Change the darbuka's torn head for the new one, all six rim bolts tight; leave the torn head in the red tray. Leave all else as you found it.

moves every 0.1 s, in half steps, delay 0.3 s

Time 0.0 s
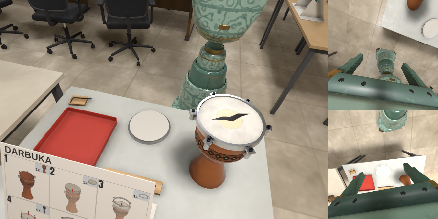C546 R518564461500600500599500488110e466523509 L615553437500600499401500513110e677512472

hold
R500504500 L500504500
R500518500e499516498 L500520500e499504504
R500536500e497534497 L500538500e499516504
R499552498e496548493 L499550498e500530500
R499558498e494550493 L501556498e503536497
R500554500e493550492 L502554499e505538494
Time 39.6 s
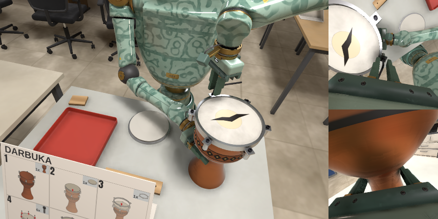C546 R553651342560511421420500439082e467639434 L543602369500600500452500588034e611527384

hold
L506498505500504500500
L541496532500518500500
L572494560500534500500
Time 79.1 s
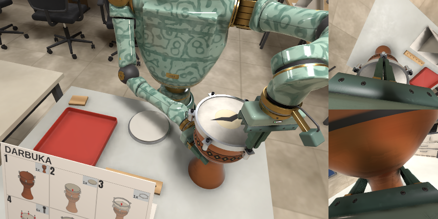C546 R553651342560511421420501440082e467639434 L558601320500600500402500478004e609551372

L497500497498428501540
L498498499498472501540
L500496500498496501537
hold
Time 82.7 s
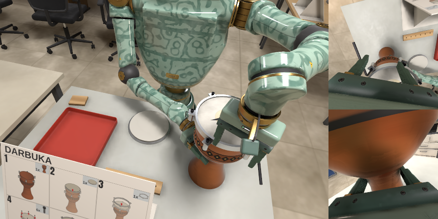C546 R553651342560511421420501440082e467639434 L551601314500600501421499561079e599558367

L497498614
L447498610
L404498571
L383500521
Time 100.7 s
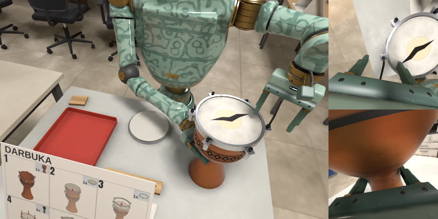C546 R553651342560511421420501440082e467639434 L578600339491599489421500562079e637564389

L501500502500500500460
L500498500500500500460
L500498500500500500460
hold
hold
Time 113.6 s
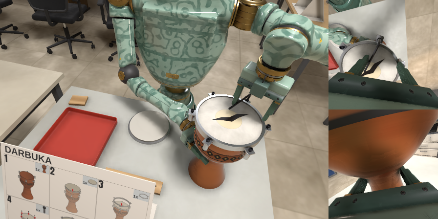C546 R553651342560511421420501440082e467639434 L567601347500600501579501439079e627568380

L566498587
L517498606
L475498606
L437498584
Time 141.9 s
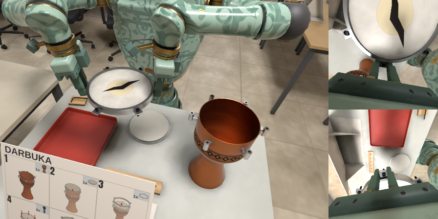C546 R445604362513599501491500600020e392566413 L497602365488599499493500600020e578549376

R446576502499486498500 L431574535499486502500
R448576501499486498500 L433574533499486502500
R448576501500486500500 L433574533501486502500
R448576501500486500500 L433574533499486502500
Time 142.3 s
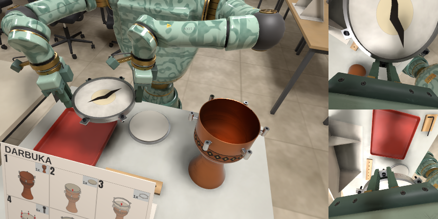C546 R431618363513599503479500598020e385578419 L483617372487599497481500598020e563554372

R448576501499484498500 L433574533499486502500
R448576501499486498500 L431574533499486504500
R448576501500486500500 L431574533499486504500
R448576501498486501500 L433574533499486502500
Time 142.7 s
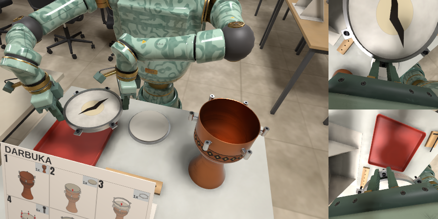C546 R420634363513599505468500595020e383589424 L469633378488599496469500595020e548561371

R449576503498486501500 L432572531499486502500
R449576503498486501500 L432572531499486502500
R451572504500488500500 L435568528499490502500
R456564505500492500500 L442562524499492502500
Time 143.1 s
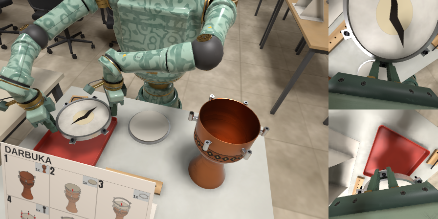C546 R409650363513599506456500590020e383598429 L456649384488599494458500591020e532571373

R464550505 L455548518
R475534506 L470532511
R487516504 L483514507
hold
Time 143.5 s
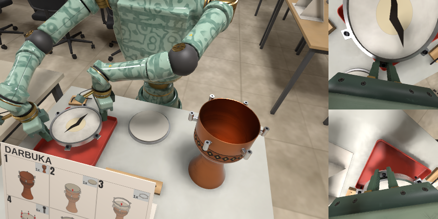C546 R399665364512599508449500586020e384604431 L443664389489599494450500587020e518583381

hold
hold
R506510507 L498510507
R510524514 L497524511
R510534514 L497534511
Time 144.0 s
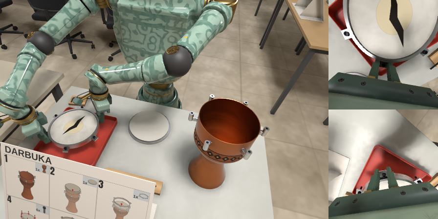C546 R396669365512599508448500586020e385606432 L441667390489599493450500586020e514587384

R511536507 L497534505
R511538503 L496534501
R511536501 L496532501e493516512
R509526502 L496524499
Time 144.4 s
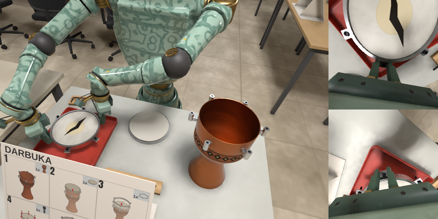C546 R396673367511599507449499586020e385608434 L441672392489599493450500587020e513590385

R509516502499502498500 L496514499
R509510502 L496508499
R509508502 L496506499
hold
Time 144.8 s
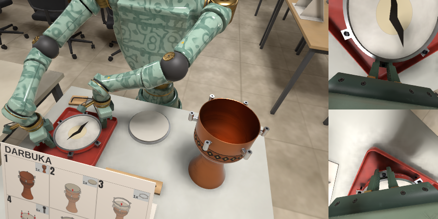C546 R396680367511599507449500586020e388611433 L441679392489599494450500587020e512594387

hold
hold
R506502498 L498498501
R503502497501502498510 L501498502499502502510
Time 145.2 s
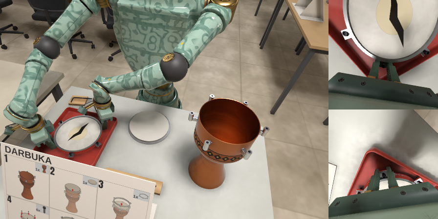C546 R397682367511599507449500586020e388611433 L441681392489599493450500587020e512595388

R501500498501502498508 L501498502499502502508
L501498502
hold
hold
R498500499 L504498501
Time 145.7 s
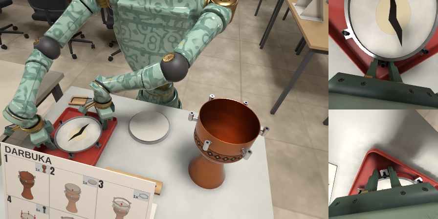C546 R397682367512599508449499586028e389611433 L441681392488599493450500587028e512595388

R495494497 L507492504
R495474497 L505470503
R502450499498500499500 L507446502
R523426508491504498500 L533426505501504498500
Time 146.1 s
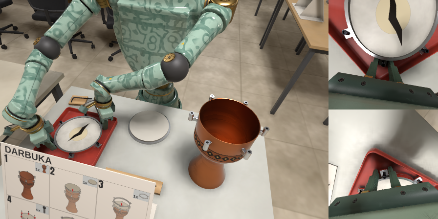C546 R396682366512599508449500586028e389611432 L442681392488599493451500587028e513595387

R549418519485510498472 L565420508501508498472
R583438532474518497500 L599442510501514498500
R606468539467524495500e472524573 L624474515501520498500
R618490544464526492500 L634496516501522498500
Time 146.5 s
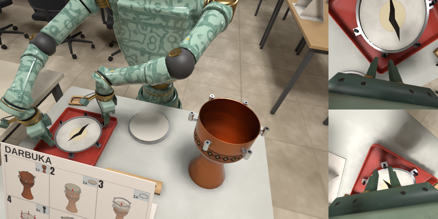C546 R399671367513599503451504587028e385609435 L446669393488599493452500588028e516588383

R620498543461526489500 L637502517503522495500
R620502543461524487500 L637504517503522495500
R620500545461524487500 L635506518503522495500
R620498545462522486500 L634506516501522498500
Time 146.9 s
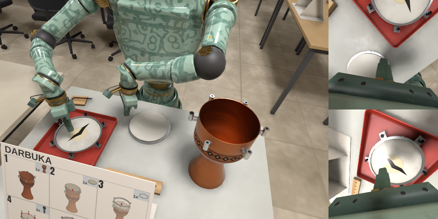C546 R420664375514596477467526590000e378612449 L471663396487599495465501593000e535580373

R620498543462522484500 L634506516501520498500
R606498541471516488500 L624504515501516498500
R591498538481510491500e568560538 L607504514501510498500
R567500528489506497500e555542523 L578502510501506498500
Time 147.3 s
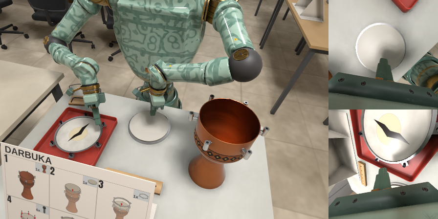C546 R448664385516582446488556582000e386626463 L502664399489599497481500598000e566578371

R544500520496502499500e539526511 L552502507e562512525
R522500510 L526502505
hold
hold
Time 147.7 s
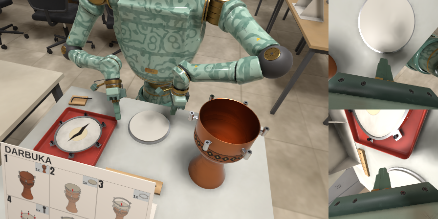C546 R462663390516576437495565576000e396635468 L518665401489599498486500599000e581577375

L500500500
hold
Le516524512
Le530548524
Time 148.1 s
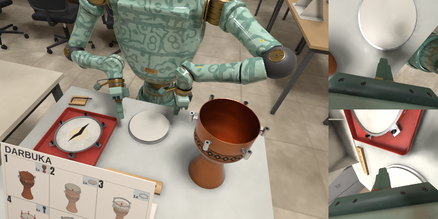C546 R463663391517576437495564576000e398636468 L520665401490599499486500599000e586579377

Le534560531
Le531558533
Le527556534
L498500501e523556535
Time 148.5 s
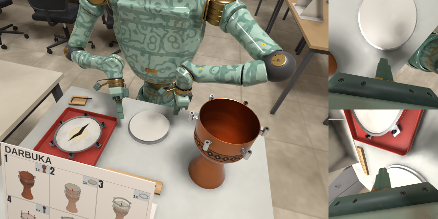C546 R463664391517576437494564576000e398636468 L520665401490600499486500599000e591587381

Le519554536
Le517548535
hold
hold
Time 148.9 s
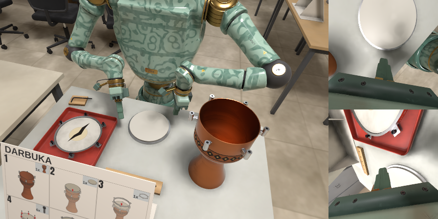C546 R463663391517576437494564576000e398636468 L520665401490600499486500599000e596598388

hold
L500498500
hold
R502510501 L500508500
R504536501 L497532497
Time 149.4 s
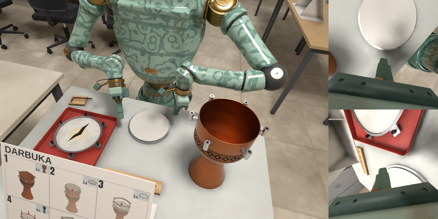C546 R463664391517576437494564576000e398636468 L520665401490599499486500599000e597601390

R506560500 L496554493499500498500
R506572500500502500500 L496566493
R507566502 L498562494
R502546501 L499544498
R501526502 L500524500
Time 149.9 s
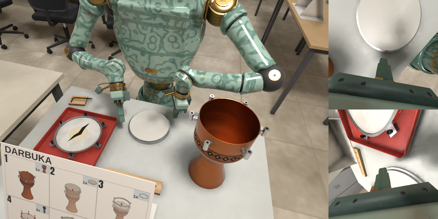C546 R464670391517576437494564576000e399636469 L520671400491600499486500599000e596604391

R499516502 L500514500
R502510501 L498508501
R507510502 L493504498
R513510502502500501500 L489502497
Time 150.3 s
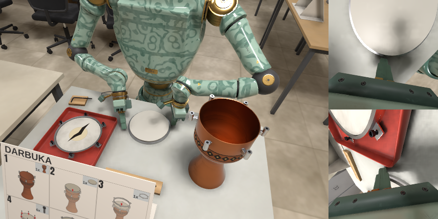C546 R465681391516576437495564576000e400637471 L519681399491600499486500599000e594609393

R518510503 L487500498
R520510504 L489500499
hold
hold
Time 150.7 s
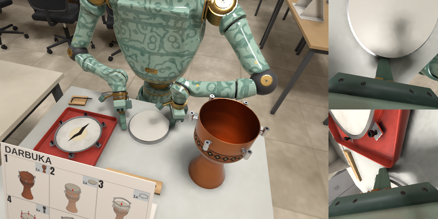C546 R465681391515576436494565576000e401638471 L518682399491600499486500599000e593610393

hold
hold
R511484503 L493478496
R513456500 L492452494
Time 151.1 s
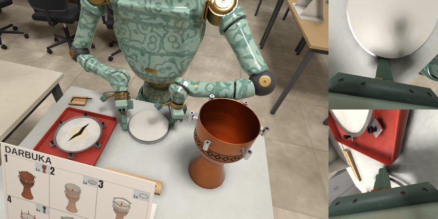C546 R466681391514576436494565576000e403639471 L518682399492600499486500599000e592610393

R511422488501496496500 L490422486499498502500
R511406480501494496500 L488406481499496502500
R508398472503492495500 L486398475501496502500
R507398469503492495500e503490441 L485400471501496504500
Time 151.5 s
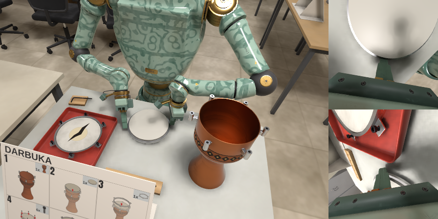C546 R466675390513576437494564576000e403639469 L518676398492600499486500599000e592606390

R507396467501492496500 L484400469499496504500
R509396468501492496500 L484398469499494502500
R509396468503490495500 L484396469499494502500
R507396469502490493500 L484398469499496504500
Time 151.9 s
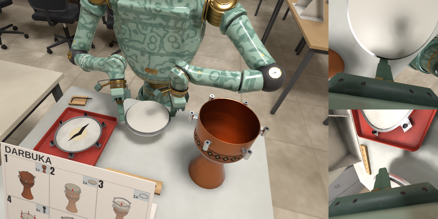C546 R465658385515576437493564576000e403638462 L516659394493600499483500599000e592598385

R509396468500490494500 L484398467499496504500
R509396468501490496500 L484398467499494502500
R509396468 L484396467
R510404472503490495500 L484404469499496504500
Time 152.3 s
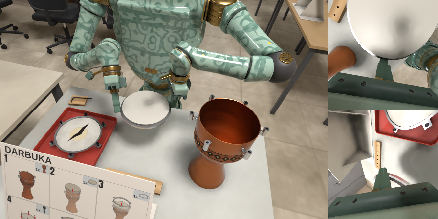C546 R464637377517576438490564576000e406634447 L515638388493600498480500598000e591583380

R512436484e506462450 L488438481
L489474493
R514494506
hold
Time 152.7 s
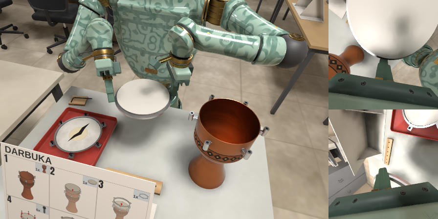C546 R463617369519576438488564576000e407624430 L513618382493600498477500597000e589568378

R516492506 L493490496
R522460491501494496500 L500458485497496505500
R532426476501492496500 L510424472e514462511
R549412469501490496500 L527412465499494504500e527458519
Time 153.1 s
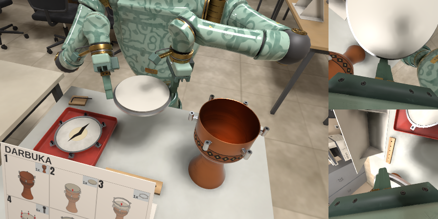C546 R463614368519576438488564576000e407622428 L513615382493600499476500597000e589566378

R565416466503490497500 L541416463499494502500e539462526
R582424467501490498500 L558426464499494502500
R593436468501490496500e576446448 L569436467
R600444470500490494500e588456459 L576444467499496504500
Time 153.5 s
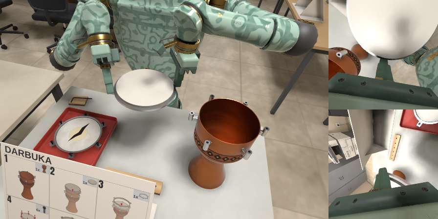C546 R466602363521576439486565575000e409611417 L517603377493600498474500597000e592560380

R604450471501490496500e592460466 L579450466497494505500
R608464470501488496500 L581464465497494503500
R612478469501488496500 L586478466499494502500
R614496468e574468490 L586496466
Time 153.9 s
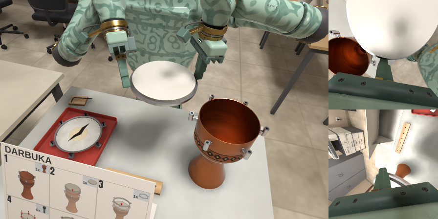C546 R482589354522576440484564575000e422598406 L531590370493600498471500596000e603554388

R612514469498490494500e556462492 L586514466499496502500
R610528469498488494500e539458492 L583530465499494502500
R604538471e536456493 L578538468
R595538476500492494500e541462498 L570540470497496503500
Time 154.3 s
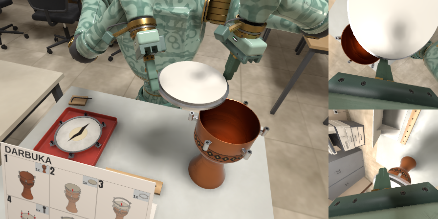C546 R501585345524577441481563575000e439590401 L550585363493600498467500594000e613556398

R584534481500492494500e544468501 L561536473
R566524489e539476503 L544526480
R549516496e530486503 L527518486499500502500
R532506503 L510508493
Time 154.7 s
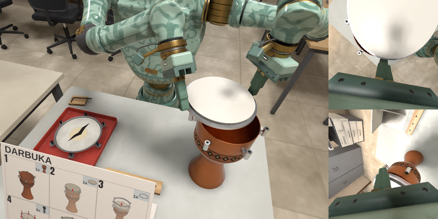C546 R519592337526577442478563574000e448581400 L568593357493600498464500593000e620563406

R521500506499496496500 L499502498
hold
R512498511
hold
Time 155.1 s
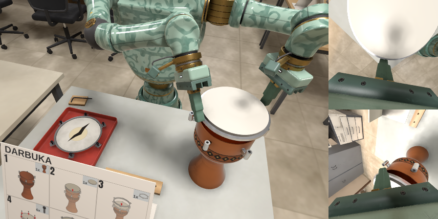C546 R528597334528577442478564574000e454577401 L576598353493600497464500593000e623565409

hold
R512514505510496497500 L490510495507500504500
R511530501516496497500 L489522491514500504500
R511534501516496497500 L489526491512500505500
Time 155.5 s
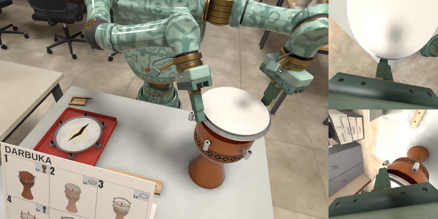C546 R528597334528576441478564573000e453577401 L577598353493600497464500593000e623565409

R512526507510496497500 L491522497506500505500
R513512515 L491512505
R511504517 L490504509
R510500518 L488502510
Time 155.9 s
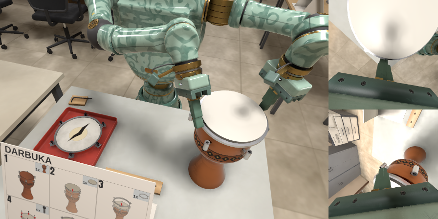C546 R527602332527580447477559578000e456578401 L576601352493600504463493593000e621565406

R509502516 L488502508
R510506514497498497500 L489506505497500503500
R512510511494498495500 L490510503492500502500
R512512511492496494500 L492514500490500501500
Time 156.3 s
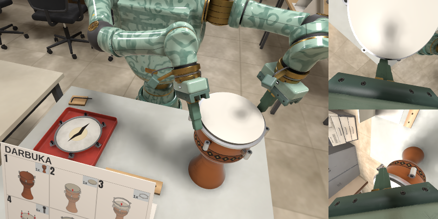C546 R527604333527581448477558578000e455579401 L576604353493600505463492593000e622566407

R513512509492496494500 L491514498490500501500
R513508509 L491508498492502502500
hold
R513498509501496496500
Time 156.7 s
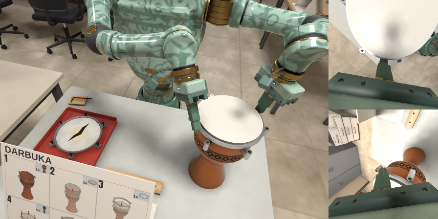C546 R527606334528578445478561576000e453582401 L576606354494600501463497593000e623567409

L492498500499500502500
hold
hold
R505496509 L498498501
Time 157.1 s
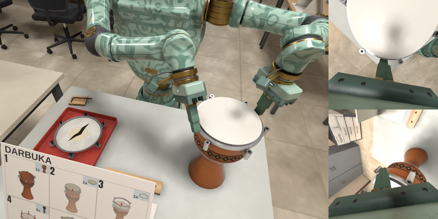C546 R527608334528577443479564574000e452584401 L576607354494600499464499593000e623567410

R498496507 L503498503
R495498504 L506498505
R496494501 L506494505
R496474501 L502472501
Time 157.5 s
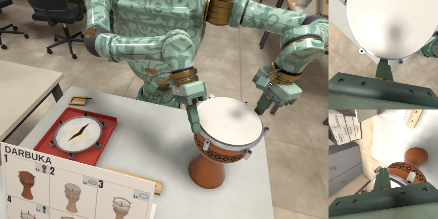C546 R527607334529577443479564574000e451584401 L576608354494600499464499593000e623567410

R489456503 L490450503
R452466512502498501500 L452440514
R412494520505498503540 L414446526
R386530524512496505500 L384466533500498500500
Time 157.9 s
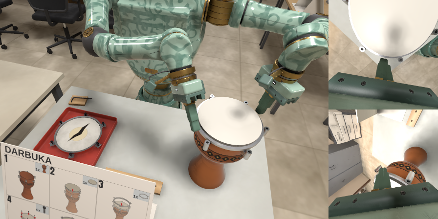C546 R526604334531577443478563574000e450582401 L577604354493600498464499593000e623566410

R382554525517496507500 L373486536500498500540
R385568526519494509500 L372496539501498502500
R385570528519494509500 L372498539501496502500
R381568529521494508500 L370500539
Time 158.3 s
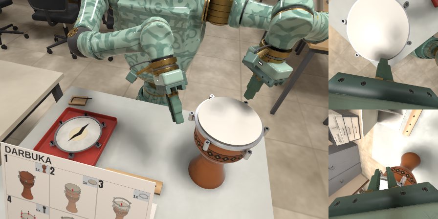C546 R511604338530579447476560576034e436585400 L562595358493600497463500593000e619563403

R381566529521494508500 L368500540499498502500
R383568529522492510500 L370500539499498504500
R383568529520492511500 L371500537499496504500
R383568529519494509500 L369500537
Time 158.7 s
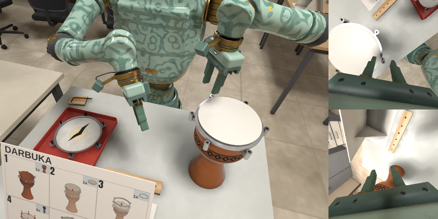C546 R488617343527587459470549582040e417593405 L535595366493600497461500592040e605559389

R383566529519494509500 L367500538499498502500
R383566529521494508500 L367500538499496502500
R384564531521494508500 L369498537
R386566530519494507500 L369500537499498504500e369492489
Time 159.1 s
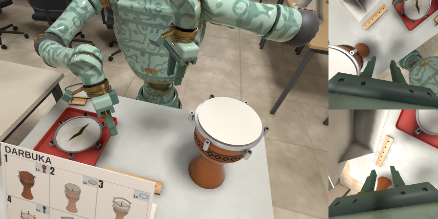C546 R464631349523593472463535586040e402598414 L508595374492600496459500591040e584553377

R385564528519494507500 L369500537499498504500
R385564528519494509500 L369500537499496504500
R386562530519494509500 L369502537497496505500
R386562530519494507500 L375520535
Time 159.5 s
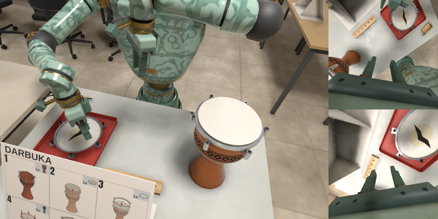C546 R440645355519597487457520588040e391601423 L481595382492600496457500590040e557548373

R387562528516494506500 L384544533499498504500e393534528
R399558524510496505500 L415580523499496504500e422560517
R411548518 L450610513e453582504
R435536513 L478630504497498505500
